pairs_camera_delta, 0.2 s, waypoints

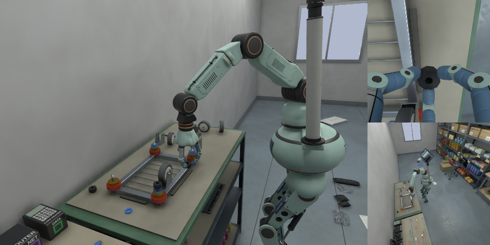R 15 165 1015, 4 94 34, 55 26 -80, 26, tips 0 -21 146, 18 10 146, -18 10 146. Base. Camera 607, -4 -94 -34

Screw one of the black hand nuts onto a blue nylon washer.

position x=+6 y=-33 z=+41 rotation rx=-0.2 ry=-11.2 rz=-4.4 grip=-15 thumb thumb_x=+0 thumb_y=+10 thumb_z=-4 index index_x=-12 index_y=-7 index_z=-5 middle middle_x=+12 middle_y=-7 middle_z=-6 | base forward=+0 left=+0 turn_left=+0.0
